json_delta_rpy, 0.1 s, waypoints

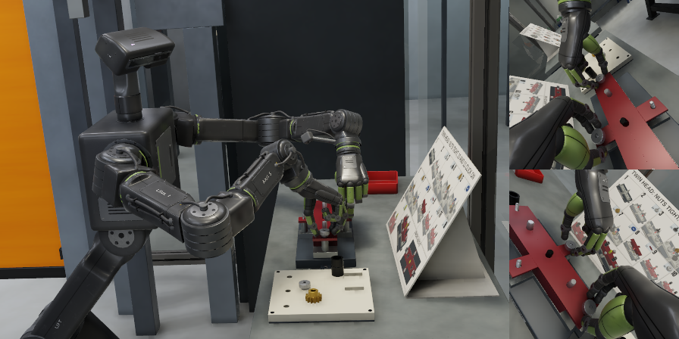R 488 -118 89, 0 0 -100, 92 38 0, 27, tips 15 26 125, 24 68 126, 6 67 125, -10 41 64, -21 39 59. L 540 9 88, 0 1 -100, -5 100 2, 27, tips 15 -26 124, 23 -68 125, 6 -68 125, -10 -41 63, -21 -38 57. Base. Camera 525 -1689 703, -12 95 -28, 99 10 -7

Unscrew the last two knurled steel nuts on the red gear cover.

{"right": {"position": {"x": 0.3, "y": 0.7, "z": 0.2}, "rotation": {"roll": -0.1, "pitch": 0.1, "yaw": -21.8}, "grip": 0.17, "thumb": {"thumb_x": 0.0, "thumb_y": 6.0, "thumb_z": 0.0}, "index": {"index_x": 0.0, "index_y": -6.0, "index_z": 0.0}, "middle": {"middle_x": 0.0, "middle_y": -5.0, "middle_z": 0.0}, "ring": {"ring_x": -0.1, "ring_y": -0.1, "ring_z": 1.9}, "little": {"little_x": 0.3, "little_y": 0.0, "little_z": 0.2}}, "left": {"position": {"x": 0.7, "y": -1.0, "z": 0.3}, "rotation": {"roll": 0.0, "pitch": 0.2, "yaw": -21.9}, "grip": 0.19, "thumb": {"thumb_x": 0.0, "thumb_y": -5.0, "thumb_z": 0.0}, "index": {"index_x": 0.0, "index_y": 4.0, "index_z": 0.0}, "middle": {"middle_x": 0.0, "middle_y": 5.0, "middle_z": 0.0}, "ring": {"ring_x": -0.1, "ring_y": 0.0, "ring_z": 2.8}, "little": {"little_x": 0.1, "little_y": -0.8, "little_z": 2.8}}, "base": {"forward": 0.3, "left": 0.2, "turn_left": 0.0}}
